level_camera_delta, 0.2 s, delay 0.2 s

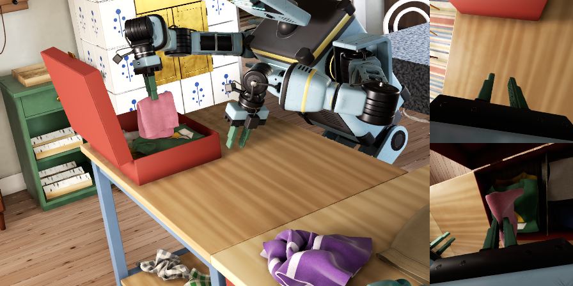R -256 567 1823, 8 97 -24, -50 25 83, 10. L -16 662 1609, -38 91 17, 84 26 49, 29. Base. Camera 791, -4 38 93, 99 11 0

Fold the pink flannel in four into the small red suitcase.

R470512489500500500496 L500500500500500500500
